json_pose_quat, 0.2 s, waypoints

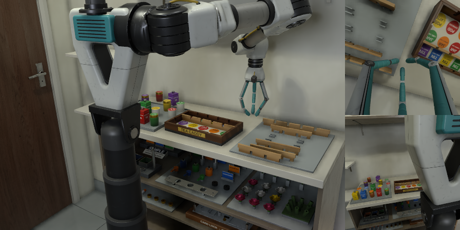R 622 -208 84, -1 1 -100, 20 98 1, 23, tips 0 -18 199, 15 9 199, -16 9 199. Base. Camera -679 -682 604, 77 53 -36, 55 -83 -4
{"arm": {"position": [0.622, -0.208, 0.084], "rotation": [0.004, -0.102, -0.995, -0.003], "gripper": 0.023, "thumb": [0.000, -0.018, 0.199], "index": [0.015, 0.009, 0.199], "middle": [-0.016, 0.009, 0.199]}, "base": [0.000, 0.000, 0.000]}

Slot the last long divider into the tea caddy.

{"arm": {"position": [0.629, -0.223, 0.085], "rotation": [0.005, -0.202, -0.979, -0.004], "index": [0.014, 0.009, 0.199]}}
